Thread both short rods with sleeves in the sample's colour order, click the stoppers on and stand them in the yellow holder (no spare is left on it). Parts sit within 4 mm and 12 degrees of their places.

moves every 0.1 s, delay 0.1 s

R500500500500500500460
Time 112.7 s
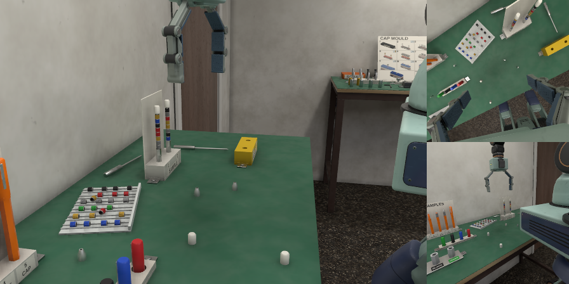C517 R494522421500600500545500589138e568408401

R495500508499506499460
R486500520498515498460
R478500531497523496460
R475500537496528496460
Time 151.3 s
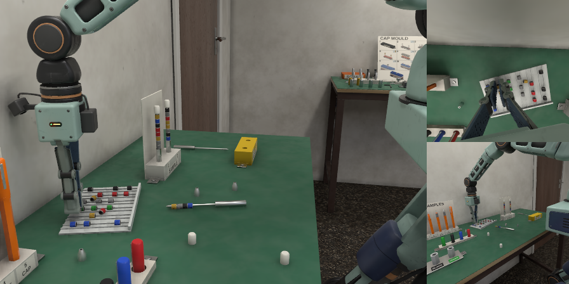C517 R440574409500600500491500600008e516460414

R547499516
R549500516
R547501514
R538508512500499498500
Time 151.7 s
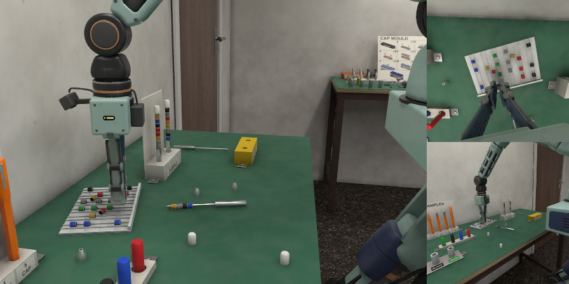C517 R460574416498600500491500600008e525444418

R524513508
R513511504
R505505502
hold
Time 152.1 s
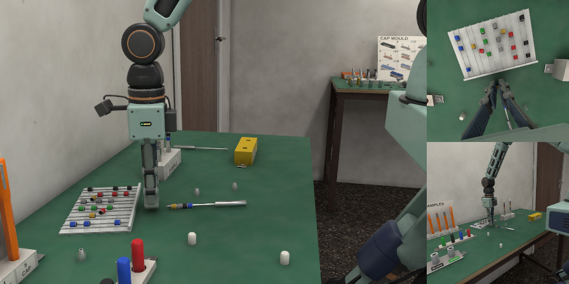C517 R472578419500600500490500600008e528440420

R501501500
hold
hold
hold
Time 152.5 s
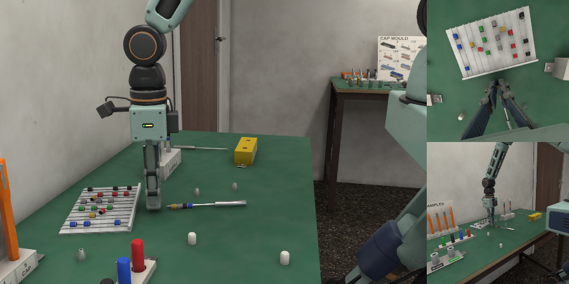C517 R472578420500600500490500600008e528440420

R505502500
R510504500
R512503501
R512500501
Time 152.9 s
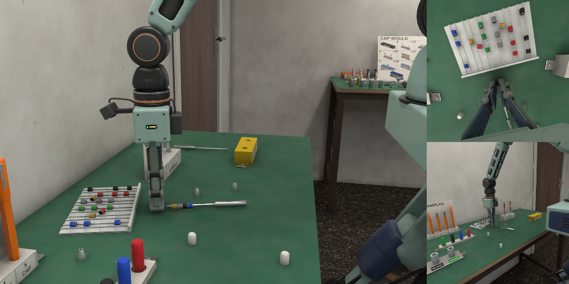C517 R474579419500600500490500600008e528439420

R512500501
R511500501
R508500501
R504500501500500500510
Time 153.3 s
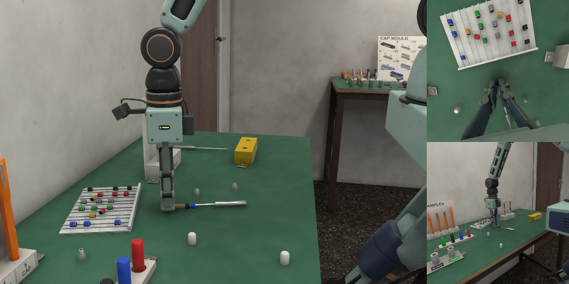C517 R480579420500600500490500600008e530437420

R502500500500500500506
R501500500
hold
hold
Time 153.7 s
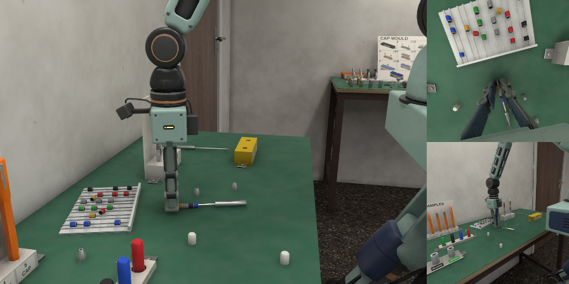C517 R481579420500600500490500600014e531436421

hold
R500493500
R498486501
R486486505
R472492510
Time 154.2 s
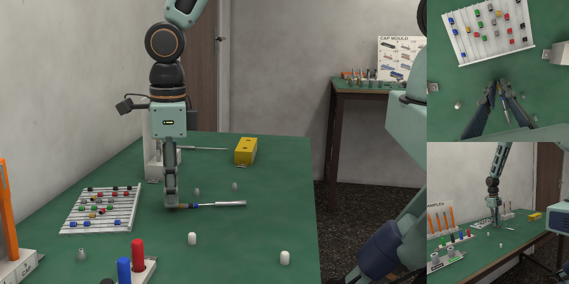C517 R480576420500600500490500600014e532435421

R462497514500499500500
R458499516
R457500516500499500500
R459501515
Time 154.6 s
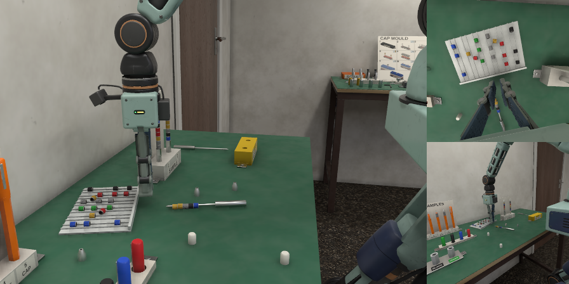C517 R465574426500600500490500599014e527441424

R466502513500499501500
R474504509
R485503505
R493501502
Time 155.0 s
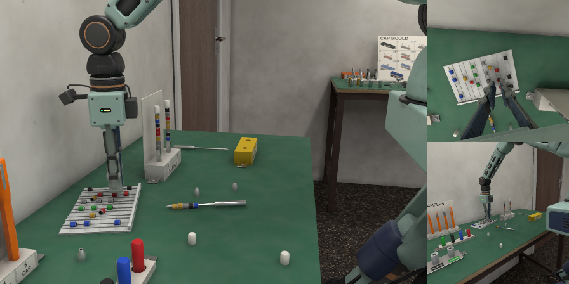C517 R451575431501600499488501599014e521452427

hold
hold
hold
R500500500
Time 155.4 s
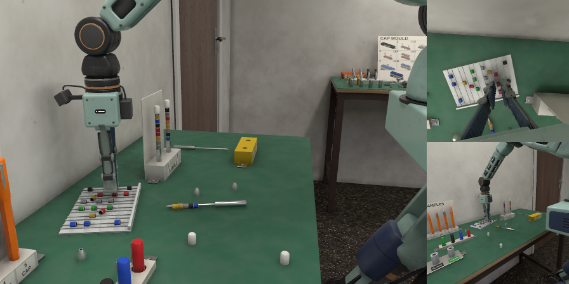C517 R449575432500600500488500599014e520453427

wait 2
R500505500500501500500
R500510500500502500500
R500509500500502500500
R500506500
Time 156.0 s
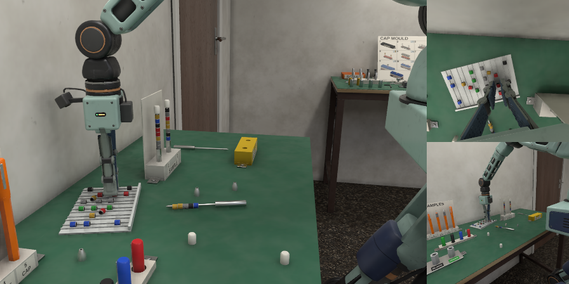C517 R449576432500600500489500599014e519454427

hold
hold
R500501500500500500493
R500501500500500500493
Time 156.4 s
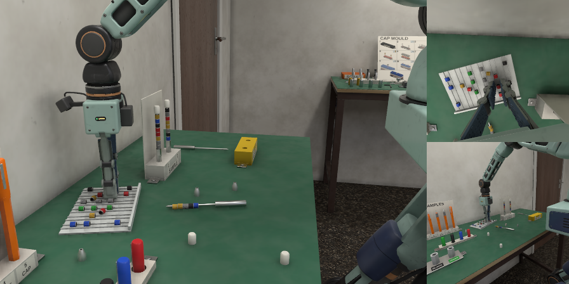C517 R449578432500600500491500600014e519455427

R500501500500500500493
R500502500500500500495
hold
hold
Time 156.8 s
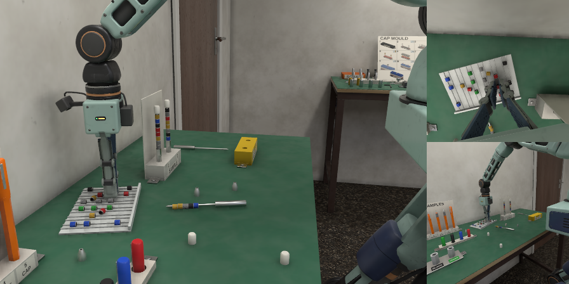C517 R449578432500600500491500600008e519455427

R500500500
R500494500
R503487498
R517488491
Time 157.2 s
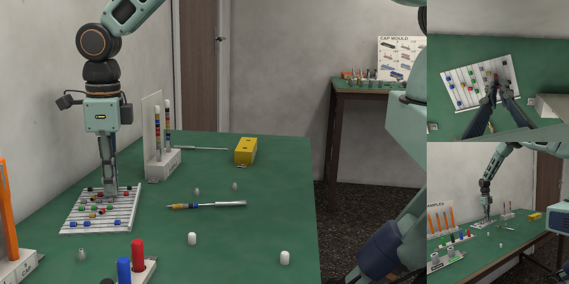C517 R449577432500600500491500600008e519454427

R531493483
R541498478
R543501477
R535507482
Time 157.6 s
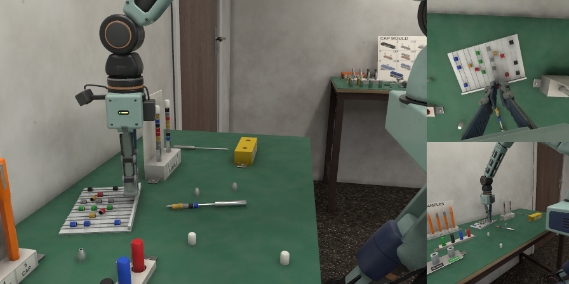C517 R463574424499600500491500600008e525443423

R524512487
R513510494
R505505497
R501501499
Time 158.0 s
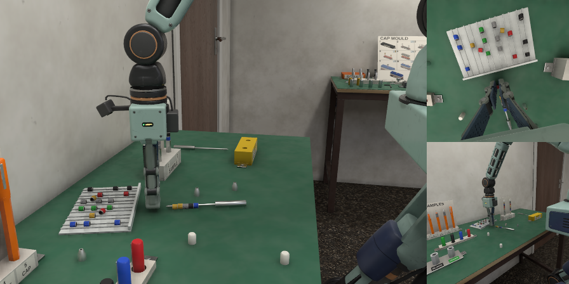C517 R472578420500600500491500600008e528439420

hold
hold
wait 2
R505502501
R510504501
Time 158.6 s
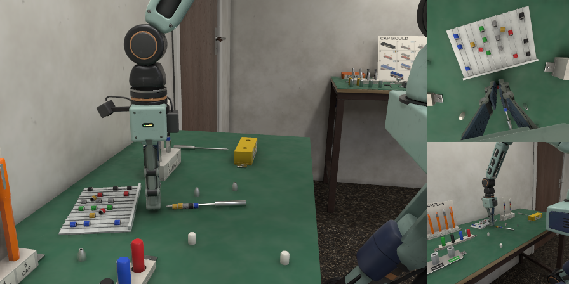C517 R472578419500600500491500600008e528440420

R511503501
R512501501
R512500501
R512500501
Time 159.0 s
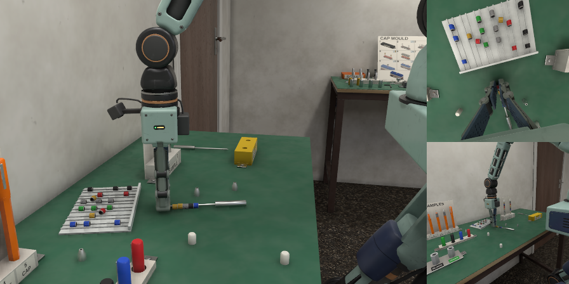C517 R478579420500600500491500600008e529438420

R508500501
R504500501500500500510
R502500500500500499506
hold
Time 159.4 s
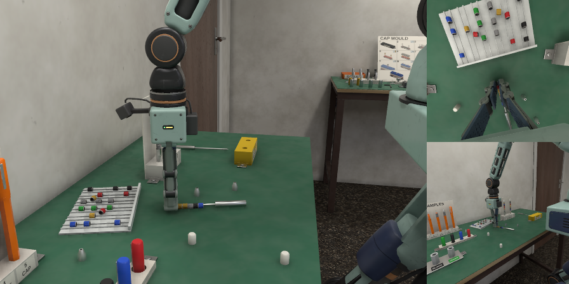C517 R480579420499600500491500600008e531436421

hold
hold
hold
R500493500
R497486501
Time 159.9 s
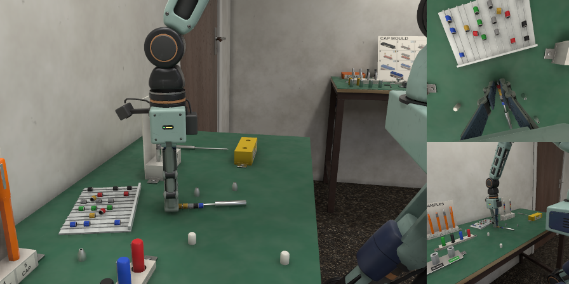C517 R481579420500600500491500600014e530437421

R486486502
R473492504
R463497505500501500500
R460500506
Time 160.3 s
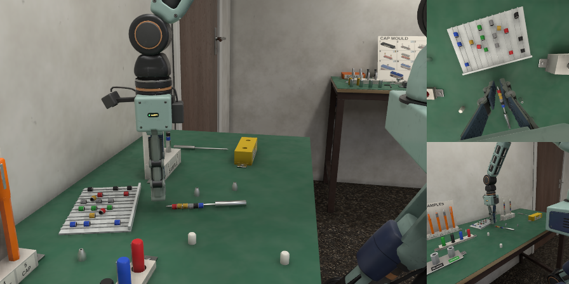C517 R473574421500600500491500600014e531436421

R458500506
R458501506500501501500
R466502504
R476504503
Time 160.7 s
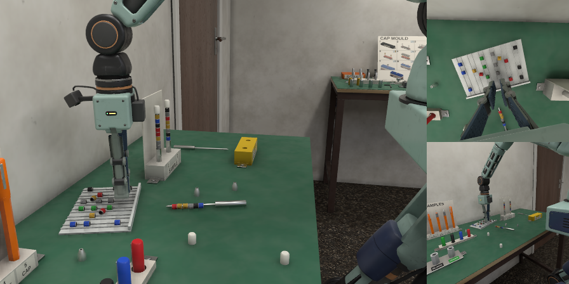C517 R455574424501600500492500600014e523447422

R487503502
R494501501
R498500500
hold
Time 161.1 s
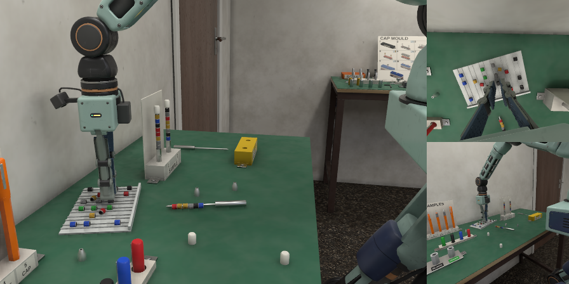C517 R450575424500600500492500600014e520452423

R500501500
hold
hold
R499505500
R499509500500499500500
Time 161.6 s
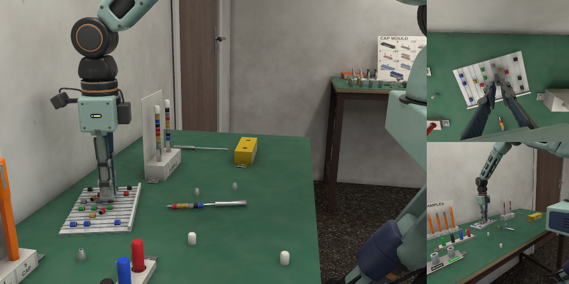C517 R450575424500600500492500600014e520452423

R500509500
R500505500
hold
R500502500
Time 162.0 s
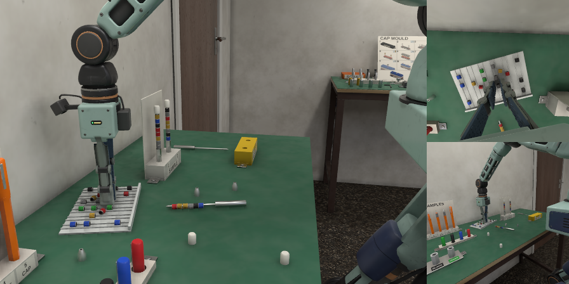C517 R449578424500600500492500600014e519454423

R500502500500500500486
hold
hold
hold
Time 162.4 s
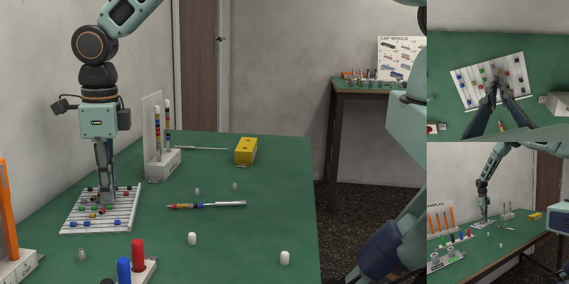C517 R449578424500600500492500600009e519454423

hold
hold
R500501500
R500494500
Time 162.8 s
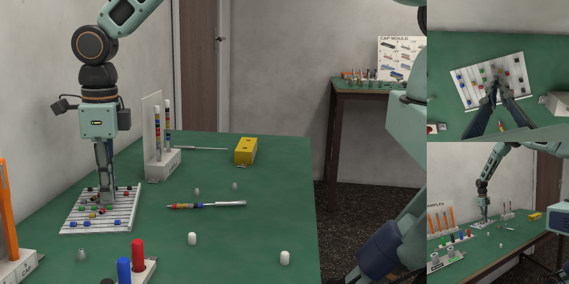C517 R449578424500600500492500600008e519454423

R503487499
R516488496
R531494493
R541498491500499499500
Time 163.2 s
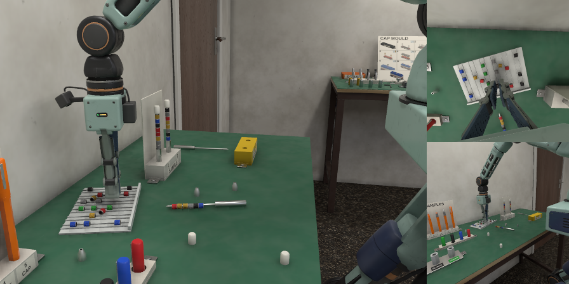C517 R454575423499600500492500600008e521450422

R543500491
R535507492
R523512495
R512510497
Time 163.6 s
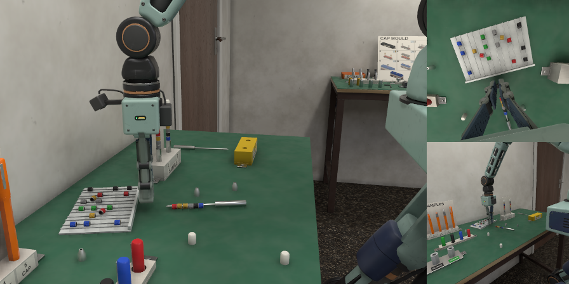C517 R470576420500600500491500600008e528440420

R505504499500500500500
R502501500
R501501500
hold
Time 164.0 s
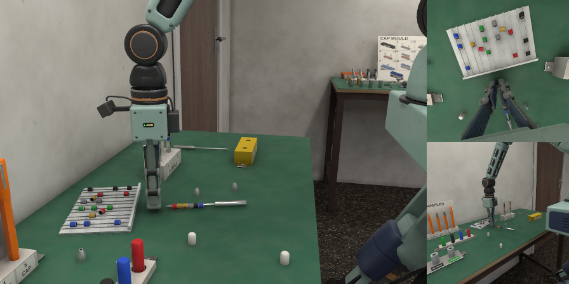C517 R473578419500600500491500600008e528439420

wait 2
R505502501
R510504501
R512503501
R513501501
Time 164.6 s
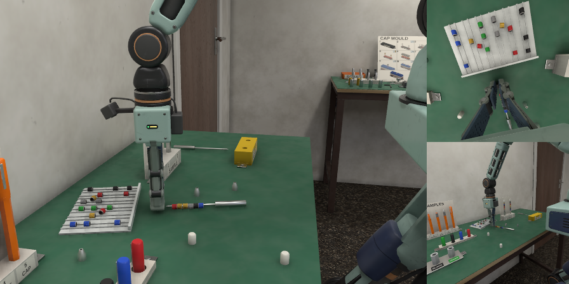C517 R474579419500600500491500600008e528439420

R512500502
R511500501
R508500501
R504500500500500500510
